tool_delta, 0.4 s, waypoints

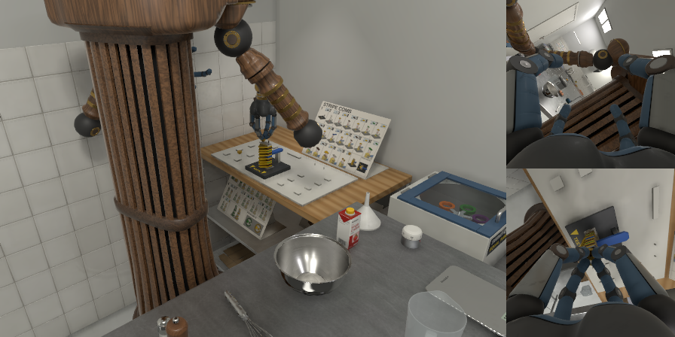R 33 664 1732, -1 100 0, 88 1 -47, 14, tips 0 -17 178, 16 1 179, 0 17 179, -16 1 179. L -263 329 1668, 66 -30 -69, 3 -90 43, 138, tips 0 79 179, 78 0 179, 0 -79 179, -78 0 179. Base. Camera 1714, -1 44 90, 100 2 0

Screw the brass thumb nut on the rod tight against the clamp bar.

R501501504499501519499t500500501i501500500m500500500r495498503 L501500500500500500501t500500500i500500500m500500500r500500500 B500500500
